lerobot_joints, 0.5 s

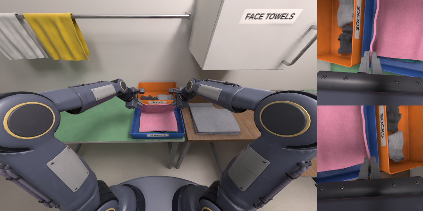R joints -32 22 -22 98 7 38 -92, 535 -94 156, 41 33 -85, 90 1 43, 3. L joints -33 21 -28 99 10 38 -96, 533 116 156, 42 -32 -85, -90 -1 -44, 4. Torso joints 386. Base. Head 0 45. Camera 54 0 623, 71 0 -71, 0 -100 0
{"right_j1.pos": -31.6, "right_j2.pos": 22.1, "right_j3.pos": -22.4, "right_j4.pos": 97.7, "right_j5.pos": 7.0, "right_j6.pos": 37.9, "right_j7.pos": -91.5, "right_grip.pos": 2, "left_j1.pos": -33.2, "left_j2.pos": 20.9, "left_j3.pos": -27.6, "left_j4.pos": 98.9, "left_j5.pos": 10.2, "left_j6.pos": 38.1, "left_j7.pos": -95.6, "left_grip.pos": 4, "t1.pos": 386.3, "forward.pos": 0.0, "left.pos": 0.0, "turn_left.pos": 0.0, "pan.pos": 0.1, "tilt.pos": 45.1}

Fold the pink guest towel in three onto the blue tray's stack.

{"right_j1.pos": -32.1, "right_j2.pos": 20.0, "right_j3.pos": -22.4, "right_j4.pos": 104.5, "right_j5.pos": 6.4, "right_j6.pos": 36.8, "right_j7.pos": -90.0, "right_grip.pos": 0, "left_j1.pos": -34.1, "left_j2.pos": 18.9, "left_j3.pos": -27.8, "left_j4.pos": 105.4, "left_j5.pos": 9.1, "left_j6.pos": 37.5, "left_j7.pos": -93.7, "left_grip.pos": 0, "t1.pos": 386.3, "forward.pos": 0.0, "left.pos": -0.2, "turn_left.pos": 0.0, "pan.pos": 0.1, "tilt.pos": 45.1}
